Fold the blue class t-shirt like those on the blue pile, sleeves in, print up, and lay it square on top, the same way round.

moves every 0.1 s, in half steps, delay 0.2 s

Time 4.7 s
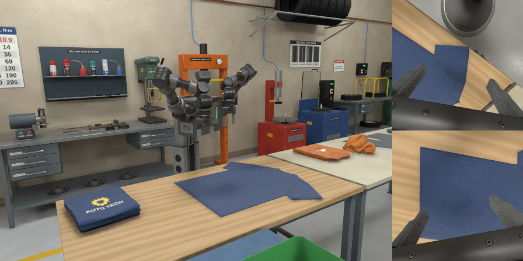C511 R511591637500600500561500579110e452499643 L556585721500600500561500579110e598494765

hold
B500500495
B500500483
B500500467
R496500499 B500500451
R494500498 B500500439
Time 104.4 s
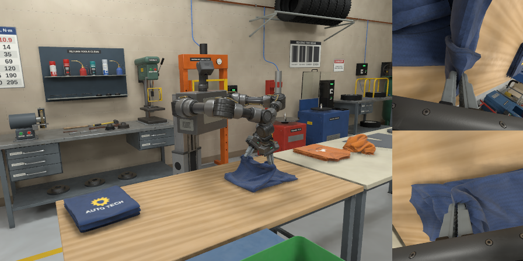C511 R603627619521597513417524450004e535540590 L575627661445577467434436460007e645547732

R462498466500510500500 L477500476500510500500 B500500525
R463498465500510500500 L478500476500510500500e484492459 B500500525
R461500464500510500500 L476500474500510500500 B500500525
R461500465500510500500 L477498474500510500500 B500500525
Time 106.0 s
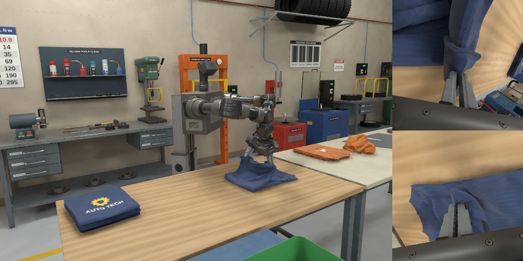C511 R603627618521597512417524450004e541540577 L575627661445577467434436460007e630547740

R477500478500506500500 L487498483500506500500 B500500513
R477498480500506500500 L487498488500506500500 B500500511
R481498483 L489500489499506502500 B500500509
R482500484500504500500 L489500489 B500500507
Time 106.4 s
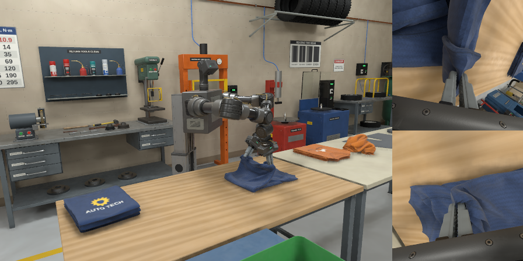C511 R602627617521597512416524451004e541540575 L574627660445577468434436461007e626546739

R486500486500504500500 L490500490500504500500 B500500506
R486500489500504500500 L492500491 B500500504
R489500491 L494500495500502500500
R491500492500502500500 L494500495500502500500
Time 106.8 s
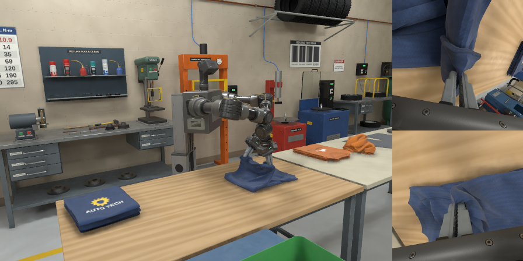C511 R601627616521597512416524452004e540540573 L573627660444577468434436462007e624547739

R494500495500502500500
R495500496500502500500 L497498497
hold
hold
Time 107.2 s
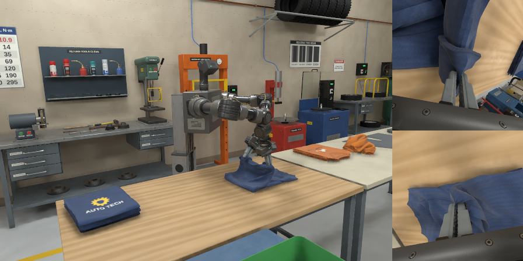C511 R600627615521597512415524453004e538540572 L572627659444577469433436463007e624546737

hold
hold
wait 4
R511502506499500502500 L512502507
R523504513496500505500 L524504514
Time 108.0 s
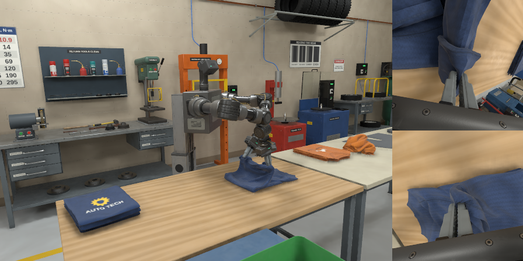C511 R599627615521597512415524453004e538540572 L572627658444577469433436463007e623546737

R532504521497500507500 L535506520
R538506523495500509500 L541506523501500498500
R541508525495500509500 L542508524
R542510524492500509500 L542510524
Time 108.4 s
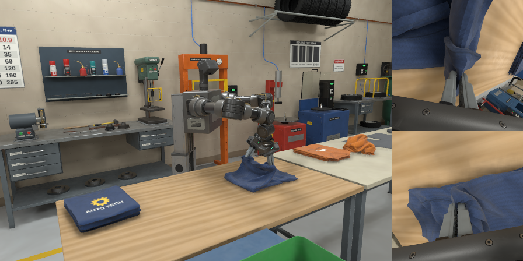C511 R604628617518598510414520453004e544540575 L577628661444577469433436463007e625546740

R544510525492500509500 L544512525
R543512527494500511500 L545514526501500498500
R544514528494500511500 L548516526
R543516527493500512500 L547518525
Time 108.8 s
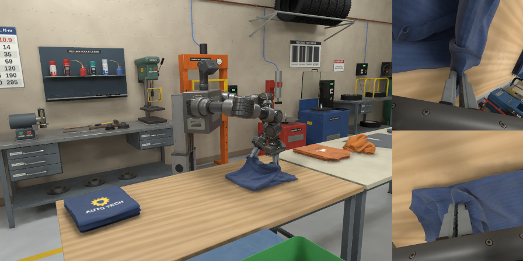C511 R613630622511599506413512452004e557540584 L586630666445577469432437462007e627546745

R541518525493500512500 L545518524500500497500
R541518525493500512500 L541520525
R540520524493500512500 L541520523501500498500
R538520523493500512500 L539522521501500498500
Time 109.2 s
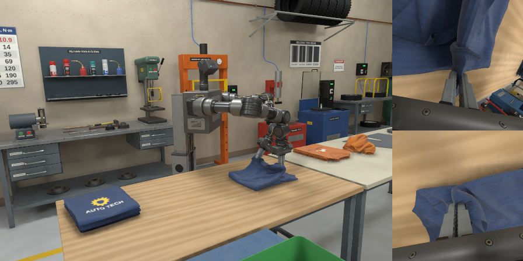C511 R621634628502600502412502452004e570541597 L596634671446579470431438462007e629547749

R535524520493500512500 L535524520503500497500
R531524519491500511500 L533524519
R528524520491500511500 L530524517
R527524517492500509500 L527526514500500497500
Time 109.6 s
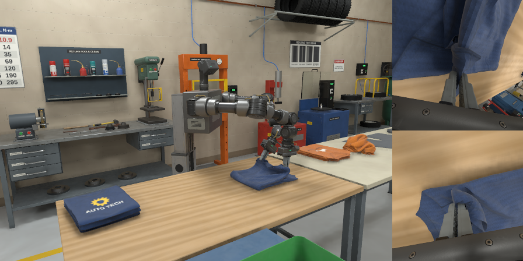C511 R629639632493600497413492452004e581545612 L603639676447580471431439461007e629548751

R523524516494500511500 L524524512
R518522512495500509500 L521524512501500498500
R515522510495500509500 L518520509501500498500
R514516508e512532577 L514518508
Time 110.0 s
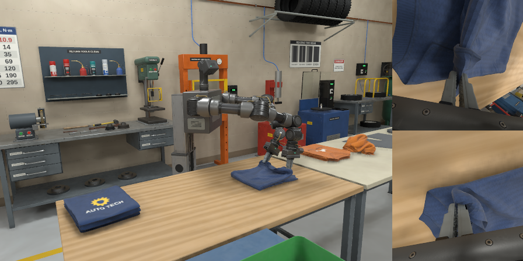C511 R634643636485599492414483453004e588550630 L609644679448580471430440461007e629551752

R509506508496500502500e506514546
Re503500515 L503504503
R501500498
hold
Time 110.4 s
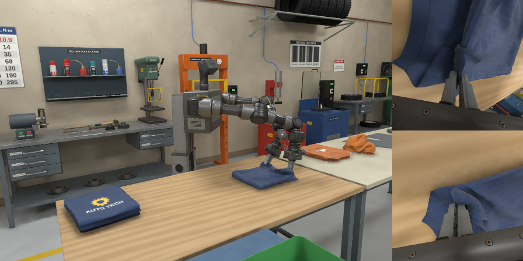C511 R636646637482598490414479453004e591556645 L612647680448581471429441461007e629553752

hold
hold
hold
hold
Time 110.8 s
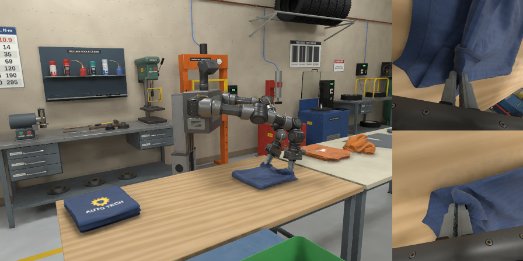C511 R637646637482598490414479453004e591556646 L612647680448581471429441461007e629553751

hold
hold
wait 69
R503504503 L505504504501500498500
R506508505 L509508505503500497500
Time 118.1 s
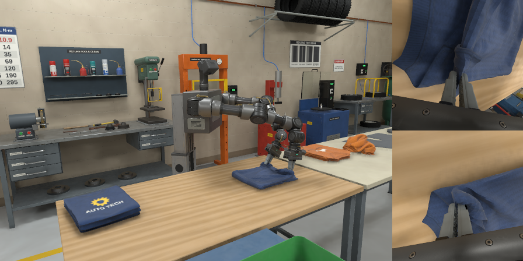C511 R637646637482598490414479453004e591556646 L612647680448581471429441461007e629553751

R508508506501498498500e500508510 L511510506503500493500
R508508506503498497512e500492490 L506508505505500491511
R506504502504500495500e499486476 L503504503506500489500
R506502502505500491516e497488462 L503498500507500488523
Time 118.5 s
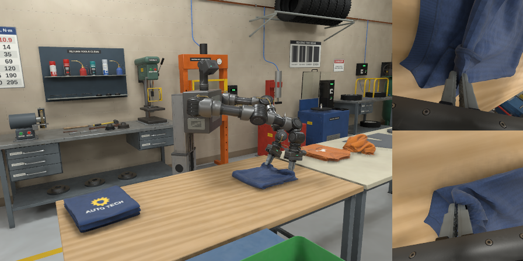C511 R638647638483598490414480452004e591558649 L613648681451583473427444460007e629552751

R507496503506500489500 L504494501508500486500
R509490505507500488504 L503490503508500483510
R509478508507500488500 L504484501511500480500
R507466508508500486508 L506476499512500479514
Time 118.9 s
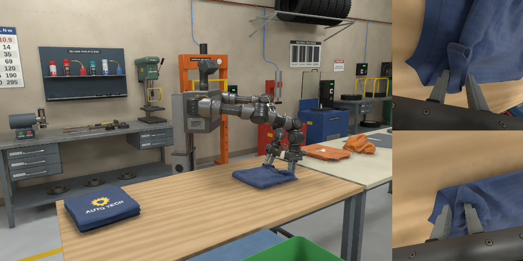C511 R639648639488599493413486452028e590555642 L614648681459588477423453457037e628549749

R501460508508500486500 L502470494513500477500
R492458504507500488519 L498470493514500476516
R480464502503500493500 L492474488513500474500
R470474496503500497523 L489480486513500474512
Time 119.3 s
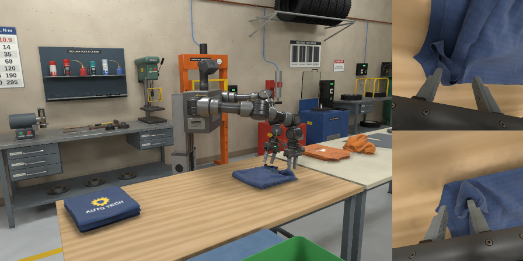C511 R640641640498600499413497451042e588549628 L615643681473595485417469454061e627541744

R467490494 L487488484514500476500
R468500489500500500512 L486496486513500477500e471494451
R471510492 L489502488511500480500e474504459
R477512494 L492504491510500485500e478508464
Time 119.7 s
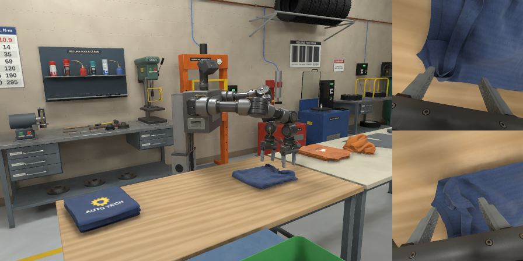C511 R634637639500600500413500451079e583544617 L613640678490599494413489452080e621534734

L498502496506500489500e486504479
hold
hold
R500500500
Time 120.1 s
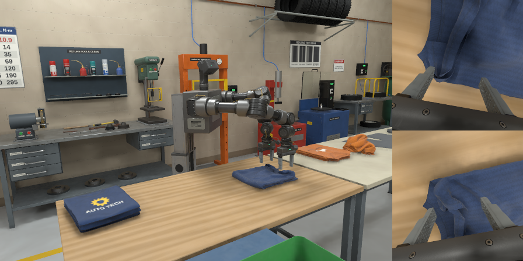C511 R631639638500600500413500451080e581545613 L611640676500600500413500451080e617535727

hold
R499502502501500498505 L503500497501500498503
R499504507504500495500 L508504496504500495500e495512491
R500506513505500491512 L515508494505500491505e491518485
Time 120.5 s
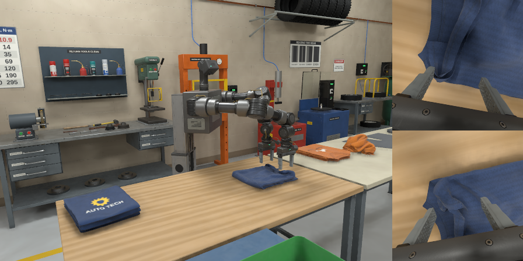C511 R631639638500600500413500451080e581545613 L611640676500600500413500451080e617535727

R499510514506500489500 L518512494506500489500e485518477
R499514514507500488508 L518516494507500488504e485520477
R503518513508500486500e484514475 L515520497508500486500e488524477
R504520508506502489500 L510522500506500489500e490528484
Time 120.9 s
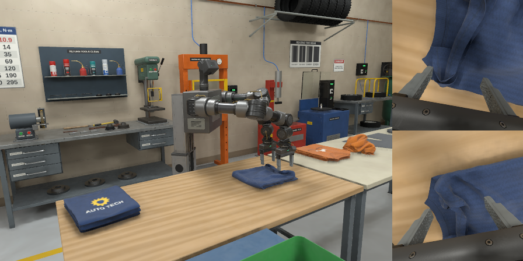C511 R631640641506600503413507451099e579546609 L615642675506600503413507452090e615537724

R503520505 L506522502e498526493
R502524504 L505524504
R503522503 L505522504e503526503
R509518505500500500494 L507516503500500500495e504522508
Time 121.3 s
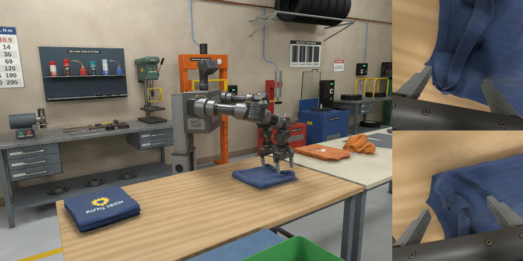C511 R631644642512599507413514452100e577549606 L616647675512599507413514452090e613543721

R517512508 L512512507
R523506513500500500487 L520506511498500499490
R526504516 L524504514
R527504517500498500493 L526504516500500500494
